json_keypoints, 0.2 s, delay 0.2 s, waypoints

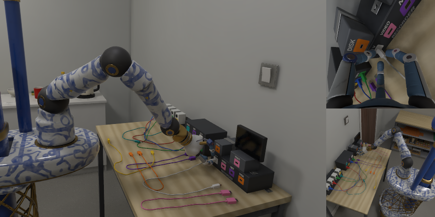R 653 -200 51, 77 0 -64, -64 -2 -77, 27, tips 0 -21 146, 19 11 146, -19 11 146. Base. Camera 59 -1051 547, 38 88 -27, 92 -39 4
{"arm": {"points": [561.1, -199.9, 127.9, 668.3, -199.9, 68.8, 637.9, -200.6, 32.6], "thumb": [0.0, -21.4, 146.2], "index": [18.9, 10.8, 146.2], "middle": [-18.9, 10.9, 146.0]}, "base": [0.0, 0.0, 0.000]}

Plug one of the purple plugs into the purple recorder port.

{"arm": {"points": [537.3, -183.6, 155.1, 645.8, -184.0, 97.8, 613.1, -184.7, 58.6], "thumb": [0.0, -23.4, 146.3], "index": [20.8, 11.9, 146.4], "middle": [-20.9, 11.9, 146.1]}, "base": [0.2, 0.0, 0.000]}
